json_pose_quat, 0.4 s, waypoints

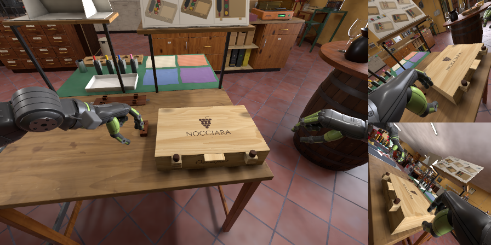R 419 -414 176, 39 41 -83, 58 59 56, 14, tips 15 26 124, 15 67 126, 6 43 74, -10 40 66, -21 39 60. L 449 108 205, 5 -27 -96, -84 51 -19, 40, tips 15 -19 124, 24 -75 126, 6 -75 125, -10 -40 66, -22 -39 59. Base. Head -6 42. Camera 104 -10 547, 74 -8 -67, -10 -99 0
{"right": {"position": [0.419, -0.414, 0.176], "rotation": [0.108, 0.361, 0.884, 0.275], "gripper": 0.014, "thumb": [0.015, 0.026, 0.124], "index": [0.015, 0.067, 0.126], "middle": [0.006, 0.043, 0.074], "ring": [-0.010, 0.040, 0.066], "little": [-0.021, 0.039, 0.060]}, "left": {"position": [0.449, 0.108, 0.205], "rotation": [0.043, 0.478, -0.867, 0.130], "gripper": 0.040, "thumb": [0.015, -0.019, 0.124], "index": [0.024, -0.075, 0.126], "middle": [0.006, -0.075, 0.125], "ring": [-0.010, -0.040, 0.066], "little": [-0.022, -0.039, 0.059]}, "base": [0.000, 0.000, 0.000], "head": [-0.103, 0.734]}

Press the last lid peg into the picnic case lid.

{"right": {"gripper": 0.015, "little": [-0.021, 0.040, 0.060]}, "left": {"position": [0.463, 0.161, 0.212], "rotation": [0.053, 0.536, -0.826, 0.168], "gripper": 0.041, "index": [0.023, -0.075, 0.126], "little": [-0.021, -0.039, 0.059]}}
